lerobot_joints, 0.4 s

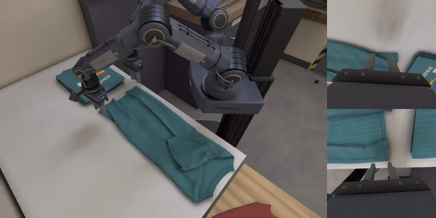R joints -18 57 6 89 -26 47 -6, 472 2 88, -7 7 -100, 74 -66 -10, 36. L joints 0 56 -8 67 -16 57 -121, 602 244 107, 0 0 -100, 81 -58 0, 36. Torso joints 571. Base. Camera 301 807 756, 2 -66 -75, -100 -3 0
{"right_j1.pos": -18.0, "right_j2.pos": 57.3, "right_j3.pos": 6.0, "right_j4.pos": 88.6, "right_j5.pos": -25.5, "right_j6.pos": 47.3, "right_j7.pos": -6.3, "right_grip.pos": 33, "left_j1.pos": -0.4, "left_j2.pos": 55.7, "left_j3.pos": -7.9, "left_j4.pos": 67.2, "left_j5.pos": -16.2, "left_j6.pos": 57.0, "left_j7.pos": -120.5, "left_grip.pos": 32, "t1.pos": 571.4, "forward.pos": 0.0, "left.pos": 0.0, "turn_left.pos": 0.0}

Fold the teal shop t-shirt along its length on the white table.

{"right_j1.pos": -19.5, "right_j2.pos": 58.9, "right_j3.pos": 6.8, "right_j4.pos": 86.7, "right_j5.pos": -25.8, "right_j6.pos": 48.7, "right_j7.pos": -7.1, "right_grip.pos": 33, "left_j1.pos": -0.4, "left_j2.pos": 55.7, "left_j3.pos": -7.9, "left_j4.pos": 67.2, "left_j5.pos": -16.2, "left_j6.pos": 57.0, "left_j7.pos": -120.6, "left_grip.pos": 32, "t1.pos": 571.4, "forward.pos": 0.5, "left.pos": 5.9, "turn_left.pos": -2.6}
